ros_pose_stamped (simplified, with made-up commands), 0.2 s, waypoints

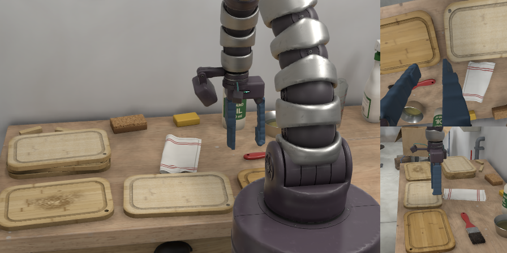R 502 41 124, -1 -1 -100, -1 100 -1, 60. Camera -968 367 938, 88 -12 -45, -14 -99 0
pose: {position: {x: 0.5016, y: 0.0405, z: 0.1235}, orientation: {x: 0.004, y: -1.000, z: 0.003, w: 0.006}}
gripper: {position: 0.0603}

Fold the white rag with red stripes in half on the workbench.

finished: true
